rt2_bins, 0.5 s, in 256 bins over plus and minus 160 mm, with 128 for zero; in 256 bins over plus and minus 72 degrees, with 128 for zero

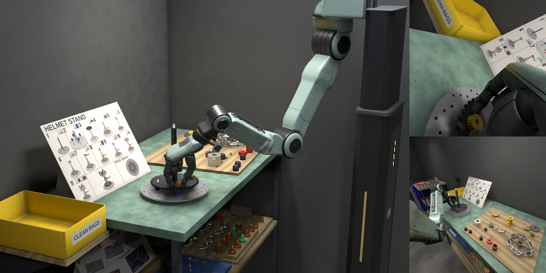R 415 547 64, 15 -11 -98, 79 61 5, 10, tips 12 36 147, 25 78 148, 8 53 78, -14 50 70. Camera -607 2163 763, 48 -84 -27, -87 -49 0

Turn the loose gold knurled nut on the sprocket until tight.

0 127 128 128 128 128 178 255 137 155 118 129 106 119 128 128 132 128 127 131
